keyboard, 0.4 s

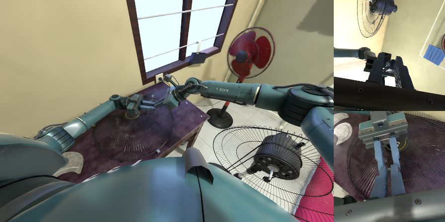R -49 407 399, -75 64 14, 19 0 98, 8. L -70 425 403, 98 -1 -19, 19 1 98, 20. Base. Head 11 49. Camera 1395, 0 75 66, 100 0 0

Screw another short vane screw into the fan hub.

R> x3 B -24 6 8.8
